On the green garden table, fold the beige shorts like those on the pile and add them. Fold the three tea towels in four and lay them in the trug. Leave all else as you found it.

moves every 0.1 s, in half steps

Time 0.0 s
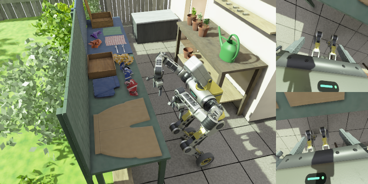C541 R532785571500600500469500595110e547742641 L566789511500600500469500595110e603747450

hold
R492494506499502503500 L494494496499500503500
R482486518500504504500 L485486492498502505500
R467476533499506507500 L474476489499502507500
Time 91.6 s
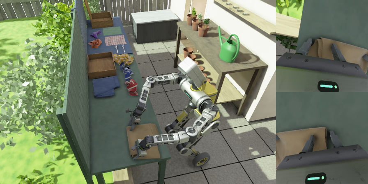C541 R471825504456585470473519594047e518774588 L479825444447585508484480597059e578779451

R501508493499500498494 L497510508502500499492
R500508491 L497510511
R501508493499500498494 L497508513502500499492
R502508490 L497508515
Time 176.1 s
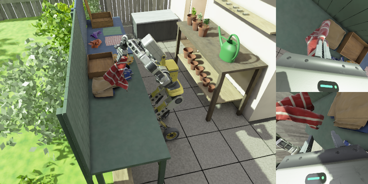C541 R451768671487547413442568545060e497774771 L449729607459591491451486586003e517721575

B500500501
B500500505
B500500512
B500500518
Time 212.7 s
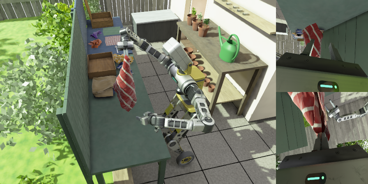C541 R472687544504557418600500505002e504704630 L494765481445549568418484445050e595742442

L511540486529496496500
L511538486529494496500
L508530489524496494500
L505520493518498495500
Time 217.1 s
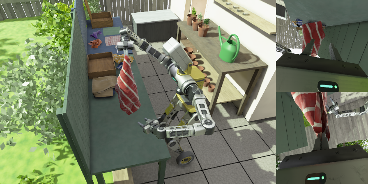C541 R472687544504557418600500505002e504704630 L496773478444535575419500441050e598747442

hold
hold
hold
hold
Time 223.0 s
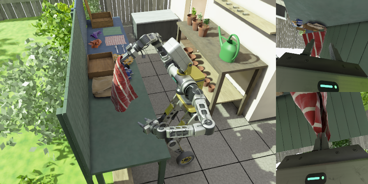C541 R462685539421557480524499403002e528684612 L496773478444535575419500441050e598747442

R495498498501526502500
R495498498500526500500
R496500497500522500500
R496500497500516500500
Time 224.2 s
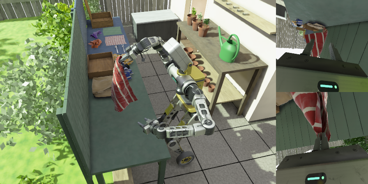C541 R460685539418557498502500400002e531685600 L496773478444535575419500441050e598747442

hold
hold
hold
hold
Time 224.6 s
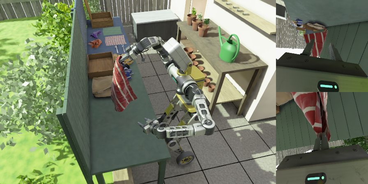C541 R460685539418557498502500400002e531685600 L496773478444535575419500441050e598747442

hold
hold
hold
hold
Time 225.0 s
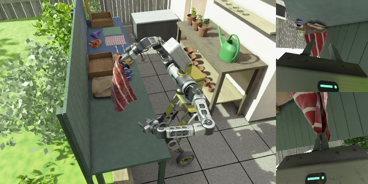C541 R460685539418557498502500400002e531685600 L496773478444535575419500441050e598747442

hold
hold
hold
hold
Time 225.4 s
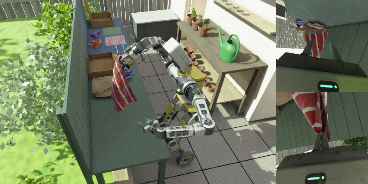C541 R460685539418557498502500400002e531685600 L496773478444535575419500441050e598747442

hold
hold
hold
hold
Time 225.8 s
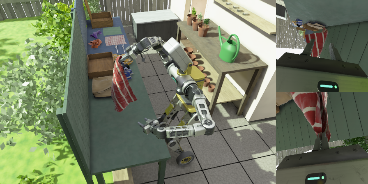C541 R460685539418557498502500400002e531685600 L496773478444535575419500441050e598747442

hold
hold
hold
hold
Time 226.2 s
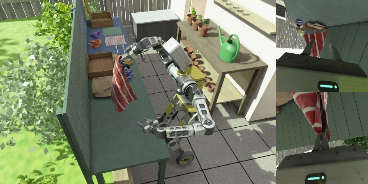C541 R460685539418557498502500400002e531685600 L496773478444535575419500441050e598747442

hold
hold
hold
hold
hold
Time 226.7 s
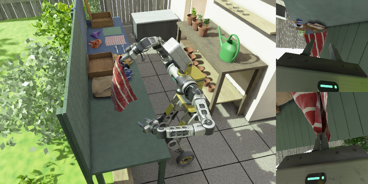C541 R460685539418557498502500400002e531685600 L496773478444535575419500441050e598747442

hold
hold
hold
hold
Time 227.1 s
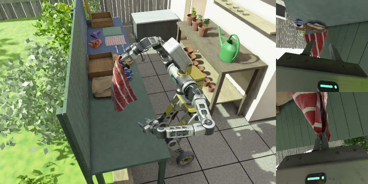C541 R460685539418557498502500400002e531685600 L496773478444535575419500441050e598747442

hold
hold
hold
L502498508496502505495
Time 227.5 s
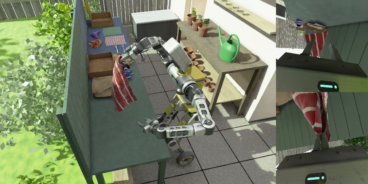C541 R460685539418557498502500400002e531685600 L496773478444535575419499441048e598747442

L506494515488506508500
L507490523480510513500
L507490528474514516500
L508488529472514516500
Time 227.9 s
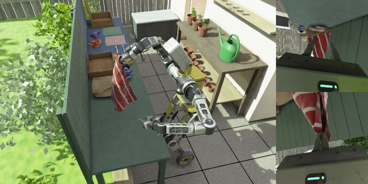C541 R460685539418557498502500400002e531685600 L497771484447542574416482449045e599746442

L508488529471514517500e501484502
L508490529471514517500
L508490529470514516500
L507490528472514515500
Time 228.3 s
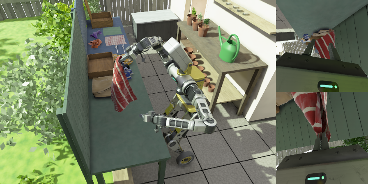C541 R460685539418557498502500400002e531685600 L499769490448551569415462464045e599744442

L506490529472514516500
L506490529471514517500
L505490527471514517500
L505492527472514516500
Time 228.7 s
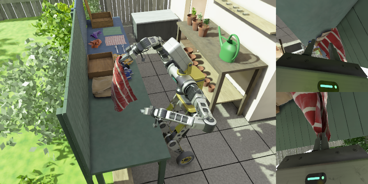C541 R460685539418557498502500400002e531685600 L500767496448559562418446483045e598742442

L505492527472514516500
L502492526472514516500
L502492526472514516500
L502494526471514517500
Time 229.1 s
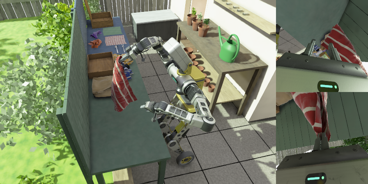C541 R460685539418557498502500400002e531685600 L501765502447565555425434504045e596740442

L502494526471514517500
L501494524472514516500
L501494524472514515500
L498496523472514515500
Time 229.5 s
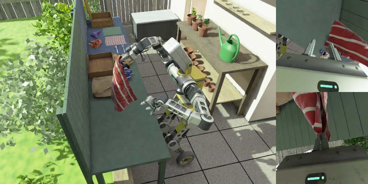C541 R460685539418557498502500400002e531685600 L501764507444569546435429527045e592737443

L497496524471514517500
L498498523471516517500e483476506
L498498521472516516500e481476507
L496498522472514516500
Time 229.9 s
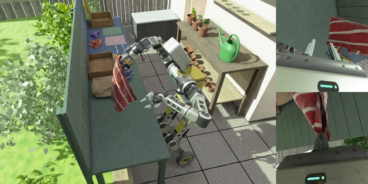C541 R461685539418557498502500400002e531685600 L500763512440571537448430549045e588732444

L495500525472514515500
L494500523471518513500
L496500522471520510500
L496500522471520510500
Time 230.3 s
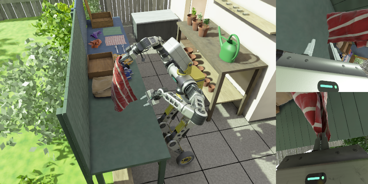C541 R460685539418557498502500400002e531685600 L499763517438572530463439570045e582728446

L496500522471518510500
L496500522471518510500
L496502522471520510500
L496502522471520510500
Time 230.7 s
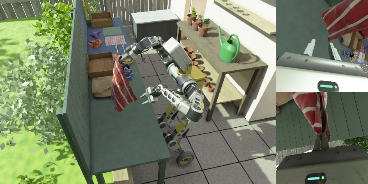C541 R460685539418557498502500400002e531685600 L498764522436573524478453586045e575724449

L496500522471520510500
L493500522471520510500
L493500522471520510500e476472524
L493500522473518509500
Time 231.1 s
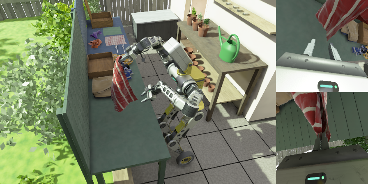C541 R460685539418557498502500400002e531685600 L497764527433572518495472596045e569719454

L493498522471518510500
L493500522471520510500
L493500522471520510500
L493500522471520510500
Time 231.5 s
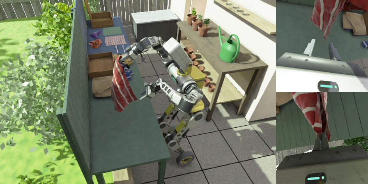C541 R460685539418557498502500400002e531685600 L495764531430571512510493599045e564714459

L493500522473518509500
L495500516480514508500
L497500511485510506500
L498502505490506503500
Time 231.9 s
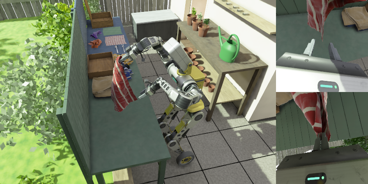C541 R460685539418557498502500400002e531685600 L494764535428568509520509598045e560711463

hold
hold
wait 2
L494504501
L487512502
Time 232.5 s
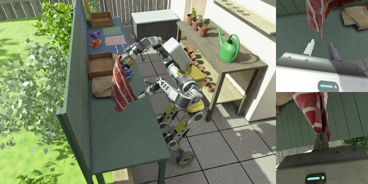C541 R461685539418557498502500400002e531685600 L493764535427568509520509597045e559711464

L481520503
L477522503
L474524502
L475526504e481510507
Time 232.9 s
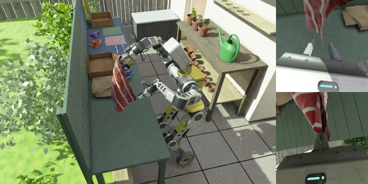C541 R460685539418557498502500400002e531685600 L488769535428568509520509597045e555714465

L475524504501502502500e484510508
L477522503
L480520501500500500500
L486514503
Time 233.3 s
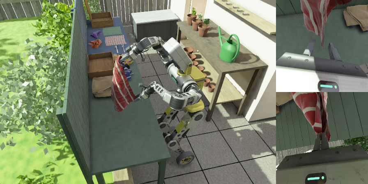C541 R460685539418557498502500400002e531685600 L484774536427568509521509597045e551716467

L492506502
L497502499
hold
L502500499500500500475
hold
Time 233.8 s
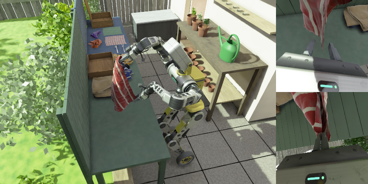C541 R460685539418557498502500400002e531685600 L483775536427568509521509597034e550717467

hold
hold
L500500500500500500480
hold
